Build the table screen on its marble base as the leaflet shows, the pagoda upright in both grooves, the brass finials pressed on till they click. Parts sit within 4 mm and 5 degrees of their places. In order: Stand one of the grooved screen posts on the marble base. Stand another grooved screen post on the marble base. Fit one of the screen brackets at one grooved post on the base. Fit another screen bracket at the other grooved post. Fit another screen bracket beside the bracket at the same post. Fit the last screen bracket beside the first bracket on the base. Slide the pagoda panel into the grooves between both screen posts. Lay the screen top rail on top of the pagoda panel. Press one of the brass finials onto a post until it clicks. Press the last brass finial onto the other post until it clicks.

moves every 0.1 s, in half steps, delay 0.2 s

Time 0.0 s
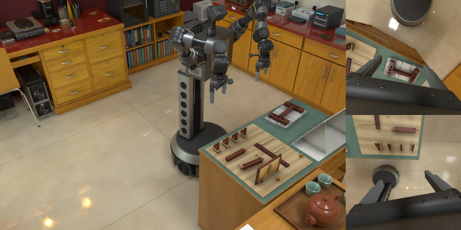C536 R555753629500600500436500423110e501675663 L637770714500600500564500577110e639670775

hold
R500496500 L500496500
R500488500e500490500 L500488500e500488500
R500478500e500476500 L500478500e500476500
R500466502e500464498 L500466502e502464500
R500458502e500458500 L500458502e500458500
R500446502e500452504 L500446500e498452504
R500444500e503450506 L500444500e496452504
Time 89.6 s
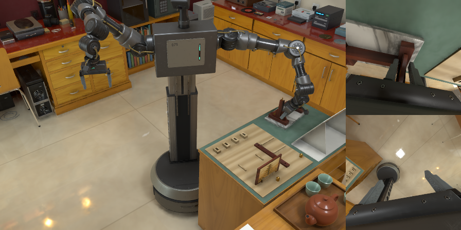C536 R402702583500600500401500490110e386623644 L669820668472591530426500433028e668705677

L500460498
L499442492500498500500
L494434478500492498500
L484438453500484496504
L469454423499472492500
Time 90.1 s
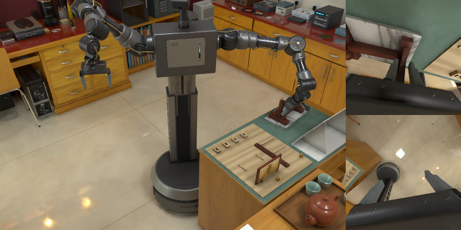C536 R402702583500600500401500490110e386623644 L669809666472592529427500432028e669699683

L456470396497462490500
L448482380497458490500
L448486374497454492500
L448488372497454492500
L448488372497452492500e488504433
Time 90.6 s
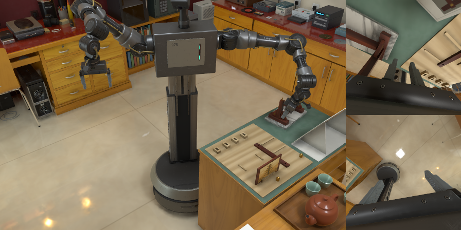C536 R402702583500600500401500490110e386623644 L658801641472594518452503412032e669699676

L446488373497452494500e483502431
L446488371496452496500
L446488373496452498500
L448488374496452498500
L448488372496452500500
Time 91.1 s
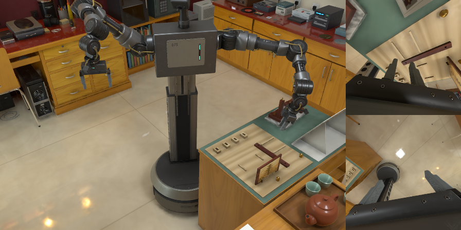C536 R402702583500600500401500490110e386623644 L645798608472596504493502400032e665701659

L448488372496452500500
L448488372496452502500
L448488376496454504500e457510424
L448488376496454504500
L453490386496458504500
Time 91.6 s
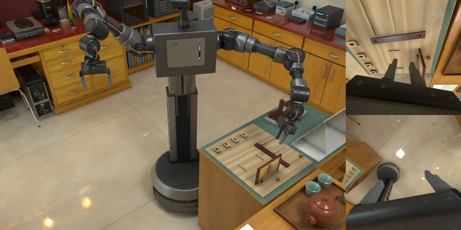C536 R402702583500600500401500490110e386623644 L632795576471595490534500406032e655704639

L461500409496466504500
L472510438496476504500
L485516467
L495514486498496500500
L500510498
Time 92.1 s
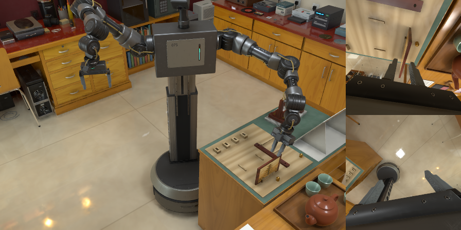C536 R402702582500600500401500490110e387623644 L623796555472594481557500418032e645708627

L500504500
hold
hold
hold
hold
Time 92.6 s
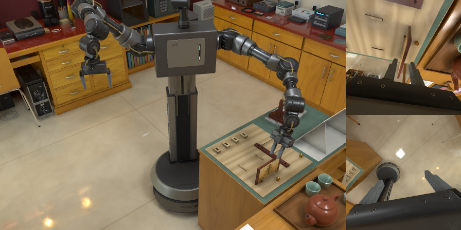C536 R402702583500600500401500490110e386623644 L623797555472594480557500418032e644709626

hold
L498508498
L494520497
L489538493
L487548489
L485548489
L487542491
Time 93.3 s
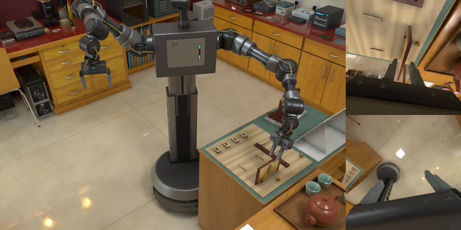C536 R402702583500600500401500490110e386623644 L621802554472594480557500418032e641713624

L491528495
L494516497
hold
L500502500
hold
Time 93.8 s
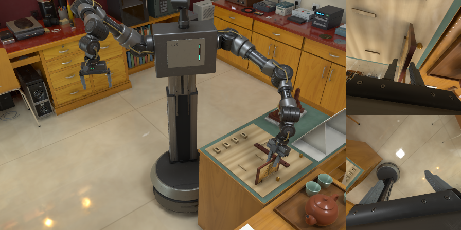C536 R402702583500600500401500490110e386623644 L619810552472594480557500418032e637717621

L500500500500502500468
hold
L500500500500500500500
hold
hold
hold
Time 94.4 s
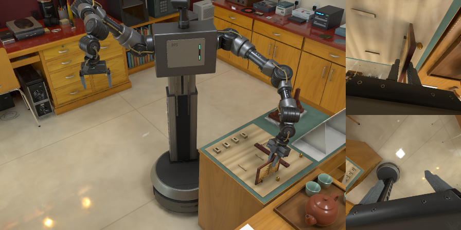C536 R402702583500600500401500490110e386623644 L619810552472594480557500418008e637717621

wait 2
L500490500
L500480502
L500462504
L505448512
L515438533
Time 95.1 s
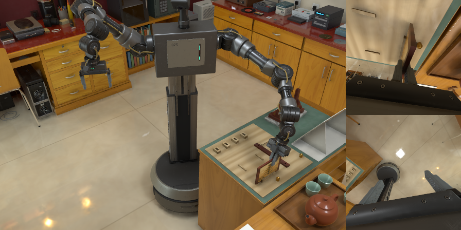C536 R402702582500600500401500490110e386624644 L619808552472594480557499418008e639715622

L528440560500498500500e566456560
L543446588
L551454610500498502500
L558458621500498502500
L558460621502498502500
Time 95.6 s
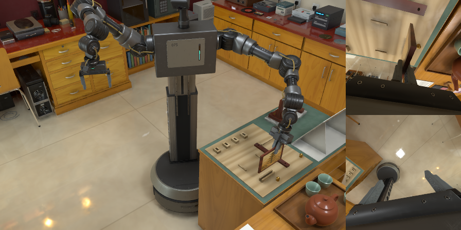C536 R402702582500600500401500490110e386623644 L625794566473594479558499418008e655705640

L558460621502496502500
L556460621
L558460623500498500500
L558460619500498500500
L558460621500496500500
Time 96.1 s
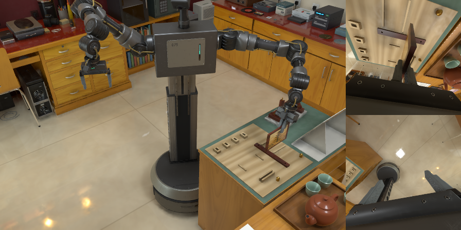C536 R402702582500600500401500490110e386623644 L640784596473594479560500420008e668698672

L558460623
L556460619500498502500
L555460617500498502500e487474618
L558460619502496500500
L558460619500496500500
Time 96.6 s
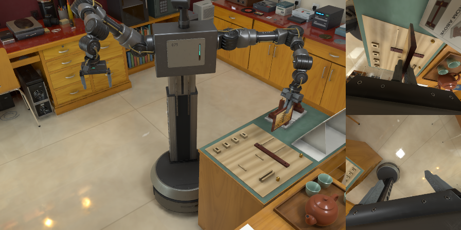C536 R402702583500600500401500490110e386623644 L654774627473594478562499422008e669689704

L558458621
L558460621500498500500
L556460619500496500500
L558462621
L558466619502496500500e465446552
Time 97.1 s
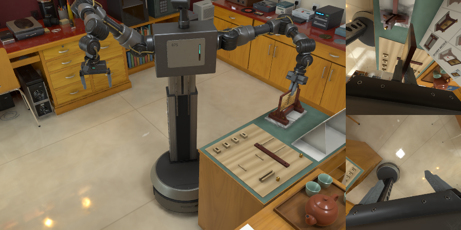C536 R402702583500600500401500490110e387624644 L669764657474594477564499423008e660681729

L557474617e467436537
L550488602500498500500e476450522
L540504583500498500500
L525522554
L513532527
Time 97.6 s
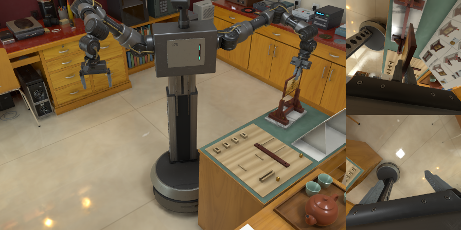C536 R402702583500600500401500490110e386623644 L682758686474594477566500425008e653670738

L505530510
L502520502
hold
L498502500
hold
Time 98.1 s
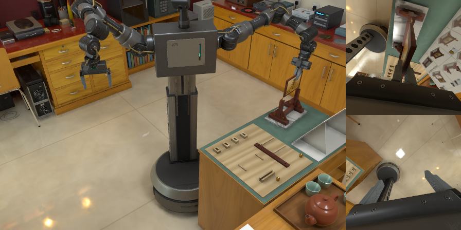C536 R402702583500600500401500490110e386623644 L685764692474594477566500425008e654672738

hold
hold
hold
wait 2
L498500498500498498500
L498504496504498496500
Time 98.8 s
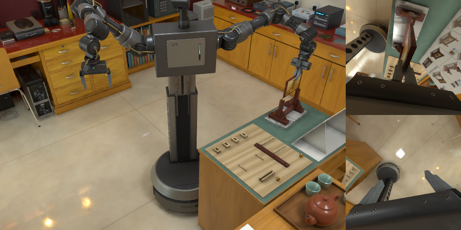C536 R402702583500600500401500490110e386623644 L685764692475594477566500425008e654672738

L498506496506498495500
L498508498504498496500
L498508500
L498510500
L498510500
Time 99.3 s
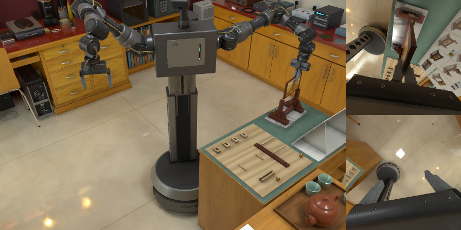C536 R402702583500600500401500490110e386623644 L685766691478595479568499426008e653673739

L498508498
L496504496
L496502496500500502500
L500504500498500504500
L502506504496500504500
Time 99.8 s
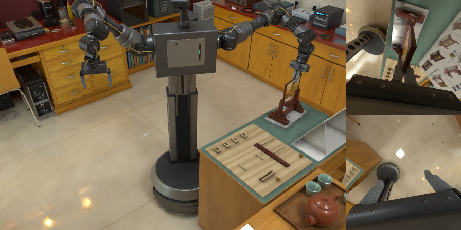C536 R402702583500600500401500490110e386623644 L684768690478595479568500426008e654674739

L502506504494500505500
L502506504
L502506502
hold
hold
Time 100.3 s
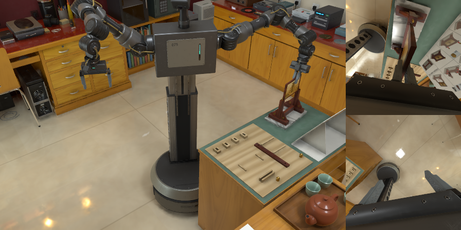C536 R402702583500600500401500490110e386623644 L685770691475594476568500426008e654675738

L500498500
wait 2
L500500500
L500506500
L500514500
L500526500
L500534500
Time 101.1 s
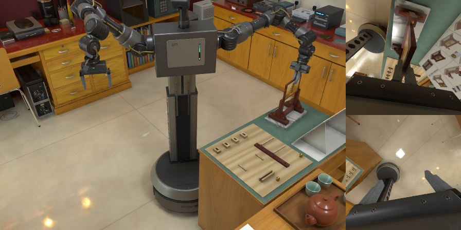C536 R402702583500600500401500490110e386623644 L685771691475594477568500426008e655676738

L500540500
L500544500
L500544500
L500544500
L500544500
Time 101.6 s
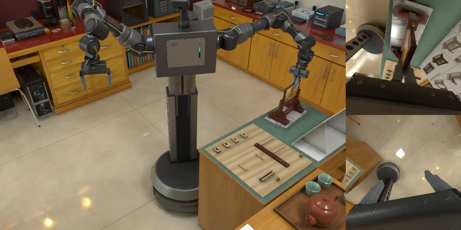C536 R402702583500600500401500490110e386623644 L685781691475594476568500426008e657681735

L500544500
L500542500
L500540500
L500534500
L500528500
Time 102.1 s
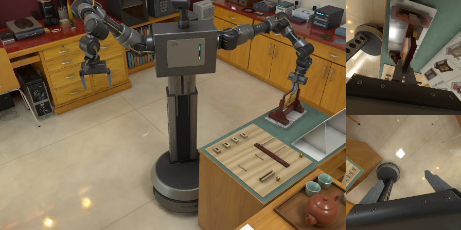C536 R402702583500600500401500490110e386623644 L685793691475594477568500426008e659687732

L500522500
L500516500
L500510500
L500506500
hold
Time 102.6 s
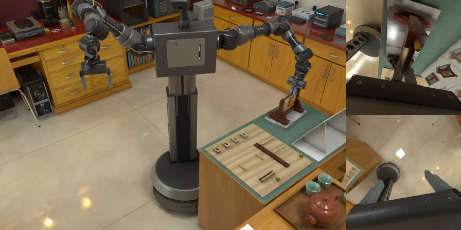C536 R402702583500600500401500490110e386623644 L685799691475594477568500426008e660690730

hold
hold
L502500500
hold
hold
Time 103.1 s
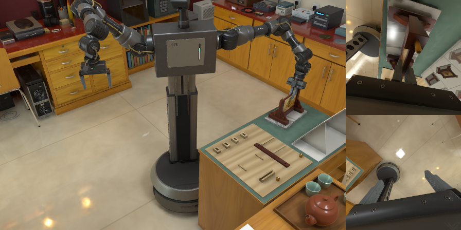C536 R402702583500600500401500490110e386623644 L685799691475594477568500426008e661690730

hold
L500500500500500500500
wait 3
L500500500500500500524
hold
hold
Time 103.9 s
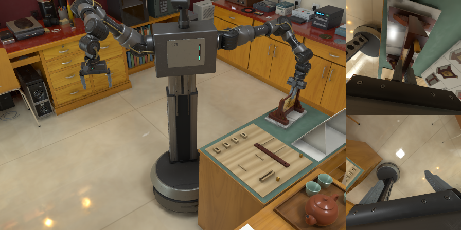C536 R402702583500600500401500490110e386623644 L685799691475594477568500426008e661690729

hold
hold
L500492502
L504482504
L507462507500500498500
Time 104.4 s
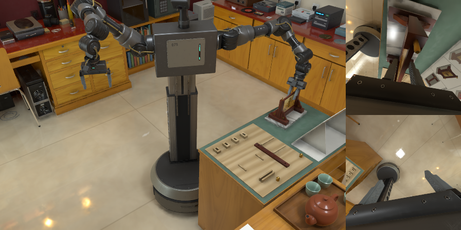C536 R402702583500600500401500490110e386623644 L685799691475594477568500426032e661689730

L509444507500502498500
L499436490498510496500
L486440463497520492512
L467456427497532488500
L454472398496544484500
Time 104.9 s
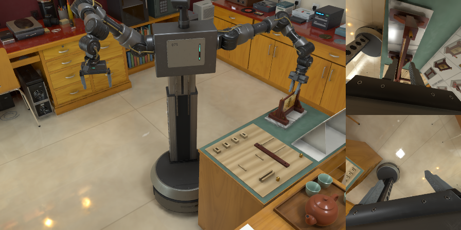C536 R402702583500600500401500490110e386623644 L685786689476595477562497422032e658682733

L444488379496550482500e520506460
L442496375496554482500e527520445
L440508375496554482500
L442520379498554484500
L442534381500552484500
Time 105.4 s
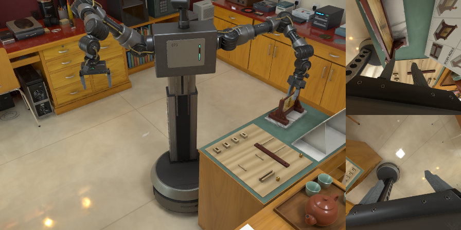C536 R402702583500600500401500490110e387623644 L672783660483597484523488403044e664683721

L442540379499552486500
L442542379501552486500
L442544381501552486500
L445542383501552486500
L445542383503552488500
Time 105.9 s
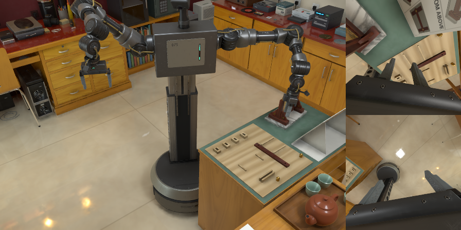C536 R402702583500600500401500490110e386623644 L657792630489599491475488404044e670695690

L444540381503552488500e472544354
L442542379503554488500
L447542385505552489500
L448546392505548491500
L458548416503538492500
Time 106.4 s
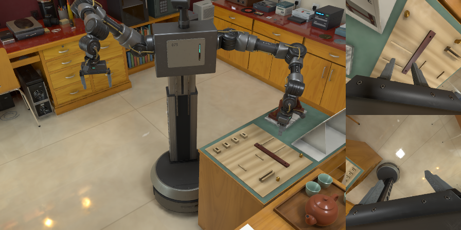C536 R402702583500600500401500490110e386623644 L643803600496600497433496425044e662707653

L470550441501526494500
L487542471502514496500
L497528490
L502516500
hold
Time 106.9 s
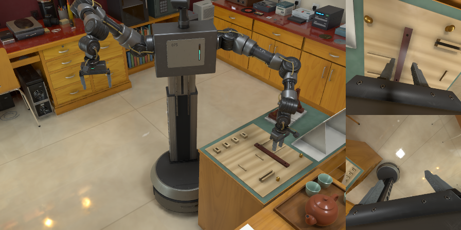C536 R402702582500600500401500490110e386623644 L637814586500600501419501441044e651714636

hold
hold
hold
hold
hold
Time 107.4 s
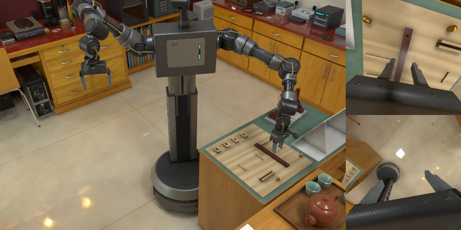C536 R402702583500600500401500490110e386623644 L637815586501600500419500441044e651714636

L500512502
L500528502
L500550502
L502564500
L502566502
L502554502
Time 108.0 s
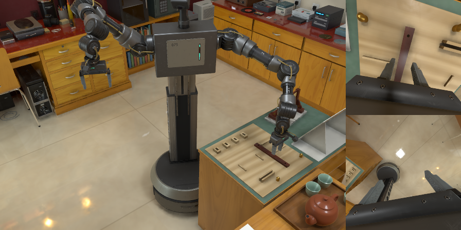C536 R402702583500600500401500490110e386623644 L637824586500600500419501441044e648719635

L500534500
L500520500
hold
hold
hold
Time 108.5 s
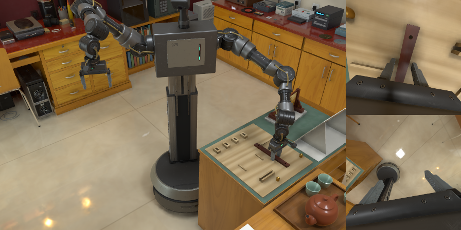C536 R402702583500600500401500490110e386623644 L637832586501600500419501441044e645725634

L500500500500500500460
L500500500500500500460
L500500500500500500460
L500500500500500500466
hold
hold
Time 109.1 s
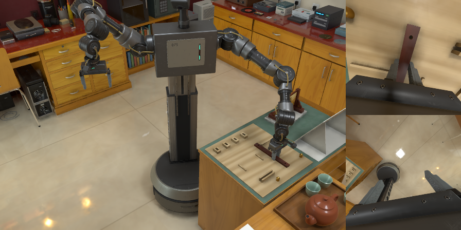C536 R402702583500600500401500490110e386623644 L637832586501600500419501441025e645725634

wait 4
L500490500
L500476502
L505450510500496500500
L510428523500490502500
L520412546500480502500
L531404567500472500500e563438572
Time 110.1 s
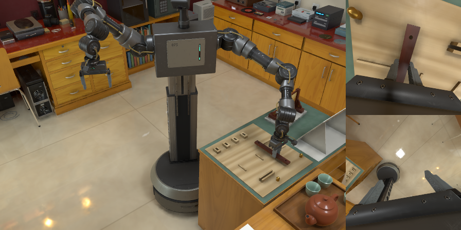C536 R402702582500600500401500490110e386623644 L638824588500600500421500438025e650719637

L540404583500464500500e562438586
L543406590500460502500e558440599
L545416596502458502500e548448602
L548424600502456502500e540450609
L550440608502452500500e533452617
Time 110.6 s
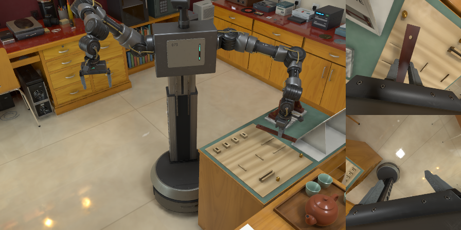C536 R402702583500600500401500490110e386623644 L648800608500600499443500418025e665704660

L553452615500448500500
L556462619500448502500
L558464621502448502500
L558466619502446500500
L556466619500446500500
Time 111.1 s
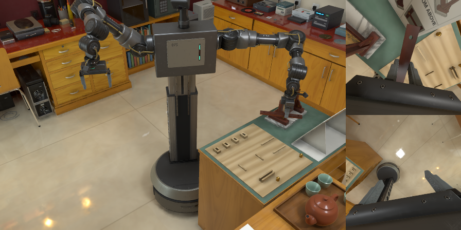C536 R402702583500600500401500490110e386623644 L661788637500600500484500401025e670693691

L556466619500448500500
L556468619500448500500
L558470619500446500500e466470604
L558476621500446500500e461476600
L555484617500448502500e462478584
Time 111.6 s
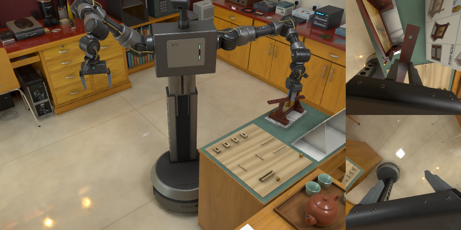C536 R402702583500600500401500490110e386624644 L675780667501600500531499405025e664683721

L553494612502452500500e466480566
L543506590502460500500e474496549
L530514561500472500500e485504530
L517518533500484500500e495504511
L507514513
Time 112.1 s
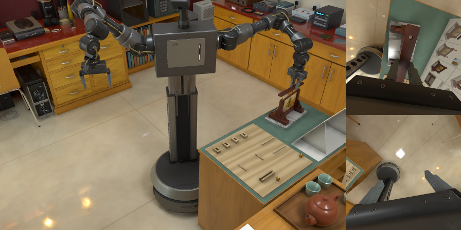C536 R402702583500600500401500490110e386623644 L687779692500600500564500424025e656681736

L500508502
hold
hold
hold
hold
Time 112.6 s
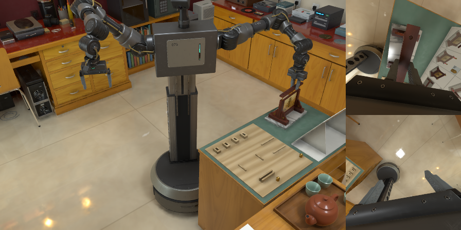C536 R402702583500600500401500490110e386623644 L688781694500600500567500425025e656681736

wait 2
L500502500
L500506502
L498510502500498500500
L498512502
L500512500
